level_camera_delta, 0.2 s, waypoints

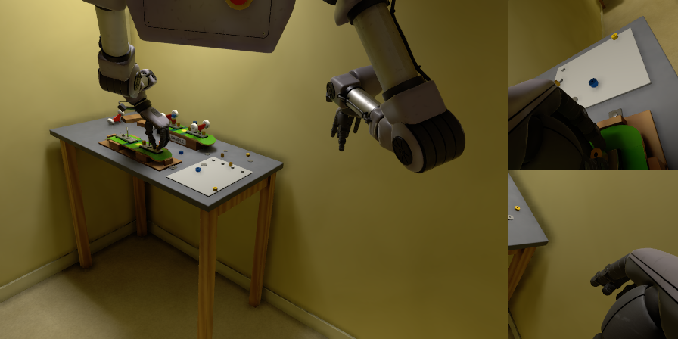R 285 343 978, 0 100 0, 9 0 100, 96, tips 15 -12 123, 26 105 124, 5 106 125, -16 106 122, -40 102 103. L -321 501 1210, 0 100 0, -97 0 25, 5, tips 15 -36 124, 21 -58 125, 5 -56 125, -12 -42 56, -27 -39 52. Base. Camera 1348, 4 43 90, 100 -8 0

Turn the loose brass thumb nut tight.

R500500500 L499500500500500500495t500489496i500506498m500505497r500500499l500500500 B500500500
